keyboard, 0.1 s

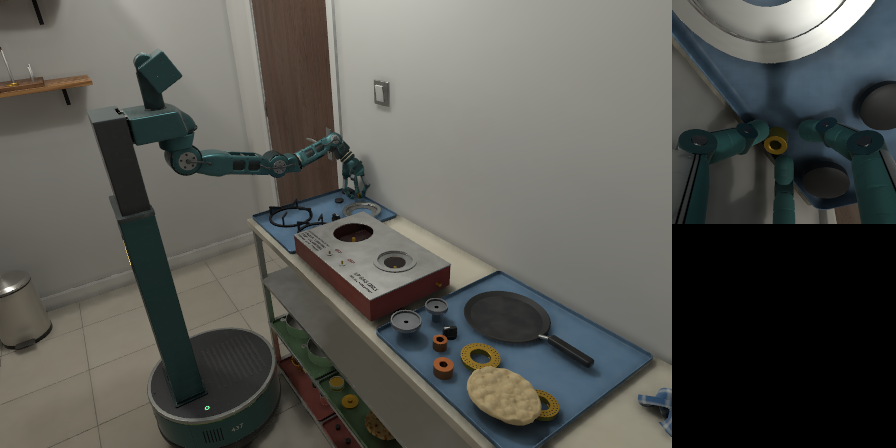R 38 765 1755, 12 99 7, -85 7 52, 32, tips 0 -25 152, 21 12 152, -21 12 152. Base. Camera 789, -3 46 89, 100 7 0

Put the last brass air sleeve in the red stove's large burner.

> x3 thumb 0 4 0 index -2 -1 0 middle 2 -2 1
